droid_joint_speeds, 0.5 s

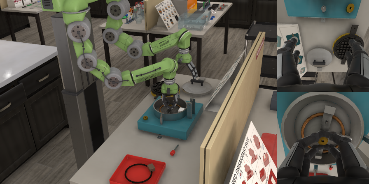R joints -32 6 27 72 132 131 151, 458 38 111, 0 0 -100, 97 23 0, 0, tips 19 -4 145, 18 5 145, -18 4 146, -18 -2 144. L joints 10 -19 63 70 116 152 106, 457 268 201, 0 0 -100, -100 0 0, 126, tips 18 74 146, 18 -74 147, -18 -74 146, -18 74 146. Torso joints 847. Base. Camera 1077 -1464 1092, -42 77 -48, 89 44 -7

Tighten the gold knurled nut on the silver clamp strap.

[0.00, 0.03, -0.06, 0.03, -0.02, 0.02, 0.46, 1.00, 0.000, 0.000, 0.000, 0.000, 0.000, 0.000, 0.000, 0.000, 0.000, 0.000, 0.000, 0.000, 0.00, 0.00, 0.00, 0.00, 0.00, 0.00, 0.00, 0.00, 0.000, 0.000, 0.000, 0.000, 0.000, 0.000, 0.000, 0.000, 0.000, 0.000, 0.000, 0.000, 0.000, 0.000, 0.000, 0.000]
